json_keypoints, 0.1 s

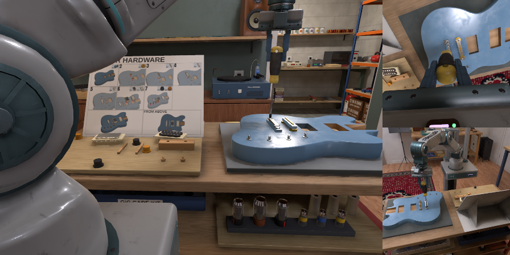R 612 -353 1117, 0 0 -100, -21 -98 0, 31. Camera -96 -152 1134, 95 7 -31, 7 -100 -2
{"arm": {"points": [612.8, -353.2, 1236.9, 617.9, -327.7, 1117.0, 607.0, -377.7, 1116.9]}}

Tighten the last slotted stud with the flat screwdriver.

{"arm": {"points": [611.3, -354.9, 1235.5, 624.4, -338.2, 1115.5, 598.2, -370.7, 1115.4]}}
